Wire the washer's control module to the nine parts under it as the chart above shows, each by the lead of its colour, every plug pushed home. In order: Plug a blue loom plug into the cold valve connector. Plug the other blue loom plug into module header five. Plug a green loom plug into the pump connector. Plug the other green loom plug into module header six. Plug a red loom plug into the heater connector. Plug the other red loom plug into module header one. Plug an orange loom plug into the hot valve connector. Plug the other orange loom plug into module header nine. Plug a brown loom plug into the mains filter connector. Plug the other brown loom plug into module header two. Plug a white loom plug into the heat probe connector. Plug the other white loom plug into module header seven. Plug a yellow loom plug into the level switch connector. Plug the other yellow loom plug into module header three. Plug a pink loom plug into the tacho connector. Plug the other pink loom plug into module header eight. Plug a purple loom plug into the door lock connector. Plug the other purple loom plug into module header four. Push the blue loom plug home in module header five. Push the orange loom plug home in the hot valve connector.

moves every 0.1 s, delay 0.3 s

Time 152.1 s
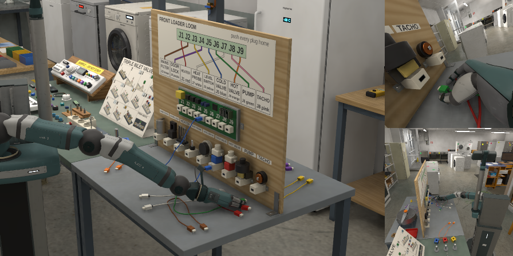C519 R541744743573542553559500419015t515526624i515568625m506544574e407684742

Rt500504500i500495500
Rt500504500i501495500
Rt500504499i500495499m500500499
Rt501509498i502490497m500500497
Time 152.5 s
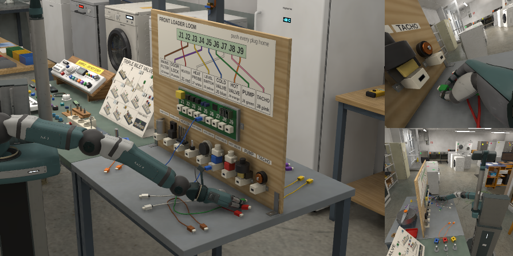C519 R541744743573542554559500419008t515531624i515562626m506544575e407684742

Rt501513497i502487496
Rm500500497
Rm500500497
Rt501512496i502487496m500500497
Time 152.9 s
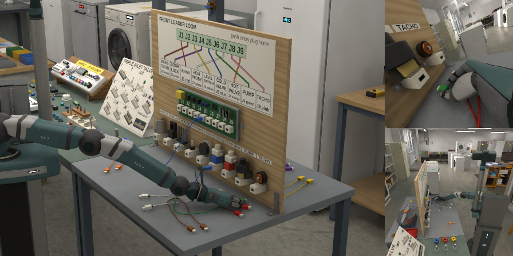C519 R541744743573542554559500419006t515531625i515561626m506544574e407684742

Rm500500497
hold
Rm500500497
hold
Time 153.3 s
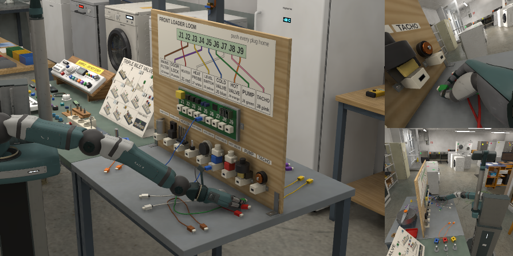C519 R541744743573542554559500419005t515532625i516560626m506544570e407684742

R498499499t501517495i502483494m500500497
R494498495t502520493i503480492m500500497
R486495490500501500500
R477491484500502500500m500500497
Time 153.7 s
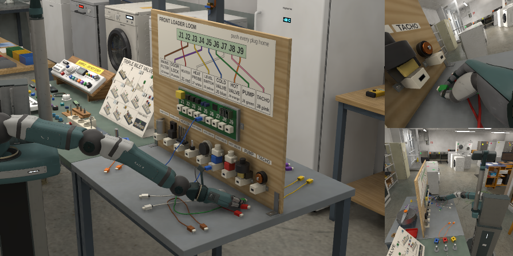C519 R541744743573542554559500419005t515532624i516560626m506545567e407684742

R468487477500503500500
R460485472500504500500
R462481480503504498500
R474474501508503494500
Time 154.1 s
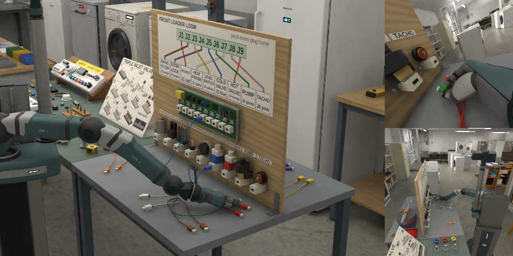C519 R536742739574542552557500418005t515533624i516560626m506545564e407672740

R493474521510500491500
R513483531509498492500
R522493529506497495500
R520499520
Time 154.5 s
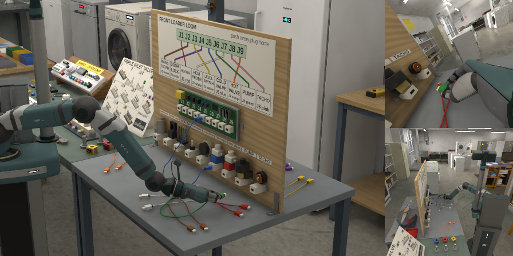C519 R520732733580533550553502415004t515533624i516560626m506545562e405652737

R512501510501499500500
R505500504
R501500501500500500500
hold
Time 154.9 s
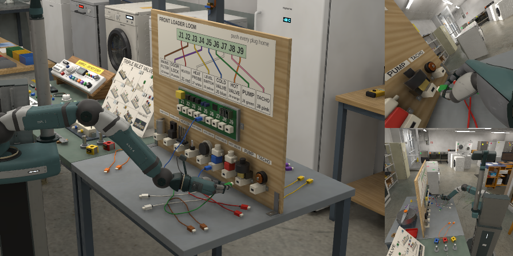C519 R529728743580525555556505417004t515533624i516560626m506545562e406656742

hold
R502500501
R506500503501500501500
R507500504
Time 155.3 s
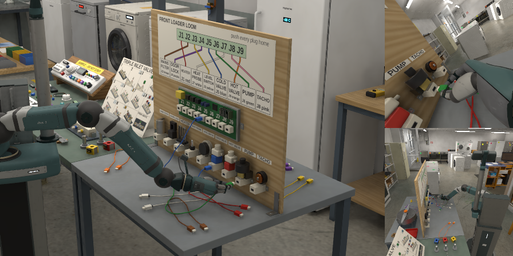C519 R529729744580525555556505417004t515533624i516560626m506545562e406657742

R506500504500499500500
R505499504
R505499503
R504498502502500498500
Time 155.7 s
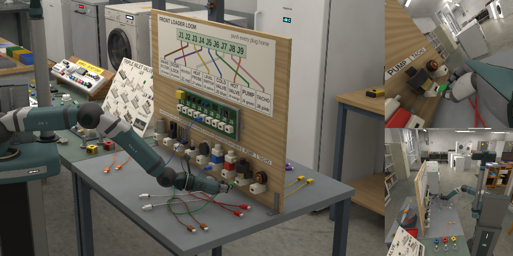C519 R531729745579525556556507418004t515533624i516560626m506545562e407659743

R503497502503500496500
R503498503503500495500
R504499502504500494500
hold
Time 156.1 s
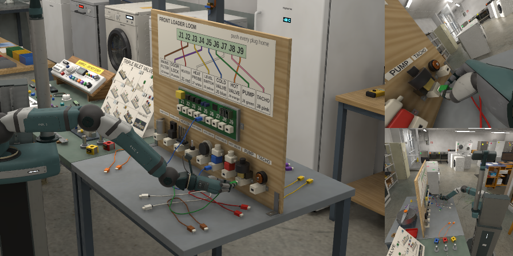C519 R533728746579522557557507418004t514533624i516560626m506545562e407661743

R502499503
hold
hold
hold
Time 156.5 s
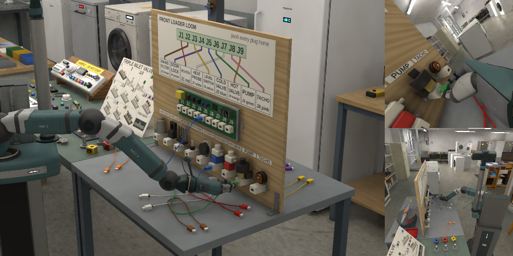C519 R534728746581516557556506418004t513533624i516560626m506545562e407665743

R502499502
R502499501
hold
hold
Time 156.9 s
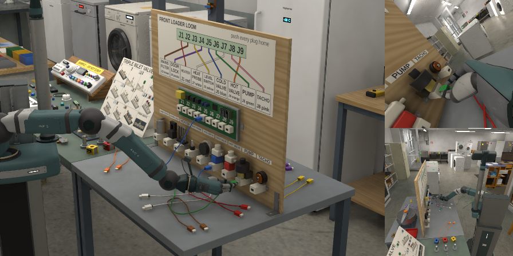C519 R534728747581516557557506418004t513533624i516560626m506545562e407664743

R502498503t504524492i504476490m500500501
Rt506535484i507465482
R503498504t507539480i509461478
Rt507539479i508461477
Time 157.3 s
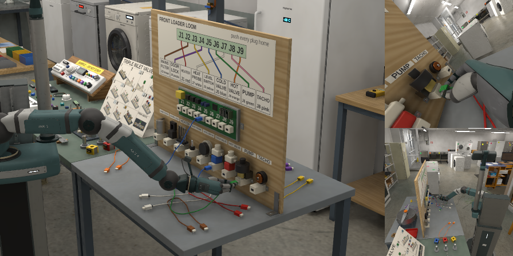C519 R534728747581516557557506418004t513533624i516560626m506545562e407665743

R504499505
R505499507t508539480
R507499508
R508499508
